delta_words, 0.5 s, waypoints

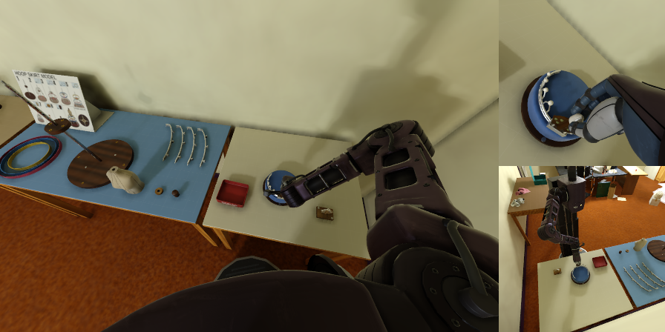R 140 639 308, 0 100 -1, 24 1 97, 8, tips 12 28 104, 20 48 105, 5 48 105, -8 34 50, -18 33 45. Base. Head -10 56. Camera 753, 0 83 56, 100 0 0

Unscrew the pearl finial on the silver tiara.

R up 1 tipaway 1 ccw 67 close 8t501512496i499494498m500494497r500501497l500501497 B500500500 E500499
